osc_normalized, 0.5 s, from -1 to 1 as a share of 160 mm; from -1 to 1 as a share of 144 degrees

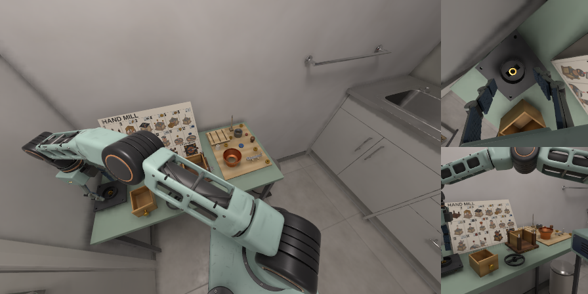R 272 640 80, 0 -1 -100, 100 -8 0, 80. Base. Camera -3 136 690, 64 0 -77, 0 -100 0

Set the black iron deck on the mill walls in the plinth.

[-0.018, 0.037, -0.068, 0.000, -0.001, -0.001, -0.16, 0.000, 0.000, 0.000]
